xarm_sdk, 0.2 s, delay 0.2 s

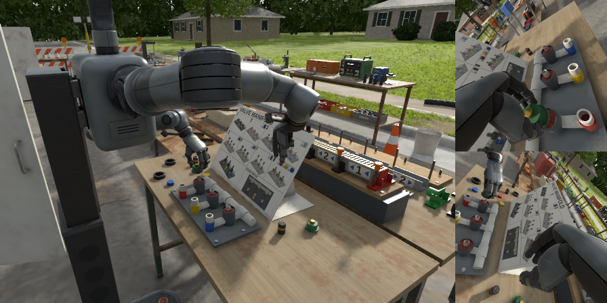R 461 -302 306, 0 0 -100, 45 89 0, 25, tips 17 26 124, 25 67 124, 6 67 125, -13 40 66. L 351 86 138, 1 1 -100, -45 89 1, 32, tips 16 -21 123, 26 -70 125, 6 -70 124, -13 -42 56. Base. Camera -114 -903 665, 49 78 -39, 85 -53 0
right.set_servo_cartesian([461.0, -302.2, 306.4, -179.8, -0.2, 153.5])
right.set_gripper_position(218)
right.move_thumb(17.1, 26.3, 123.9)
right.move_index(25.4, 67.5, 124.5)
right.move_middle(5.6, 67.4, 124.9)
right.move_ring(-13.1, 40.1, 66.2)
left.set_servo_cartesian([351.2, 86.1, 137.8, 179.7, 0.5, -153.4])
left.set_gripper_position(282)
left.move_thumb(16.4, -21.4, 123.4)
left.move_index(25.6, -69.7, 124.8)
left.move_middle(5.6, -69.8, 124.5)
left.move_ring(-13.5, -42.1, 56.4)
base.move(0.0, 0.0, 0.0)

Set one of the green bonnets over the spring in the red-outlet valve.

right.set_servo_cartesian([460.7, -301.6, 306.7, -179.8, -0.2, 153.5])
right.move_thumb(17.1, 25.6, 124.0)
right.move_index(25.8, 66.8, 124.5)
right.move_middle(5.6, 67.5, 124.9)
right.move_ring(-13.2, 40.0, 66.2)
left.set_servo_cartesian([351.3, 78.8, 130.7, 179.9, 0.0, -155.4])
left.set_gripper_position(154)
left.move_thumb(17.3, -33.8, 120.9)
left.move_index(25.6, -63.5, 123.7)
left.move_middle(5.6, -62.9, 122.5)
left.move_ring(-13.4, -42.1, 56.3)
